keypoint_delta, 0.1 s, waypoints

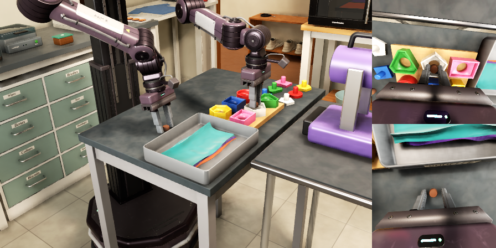R -93 556 1093, 16 98 -12, -62 0 -79, 38. L 198 510 1146, 0 100 0, -61 0 -79, 20. Base. Camera 570, -2 45 89, 100 5 0

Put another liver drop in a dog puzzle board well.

R500500500497500497503500503 L500500500495500493504500504 B500500500
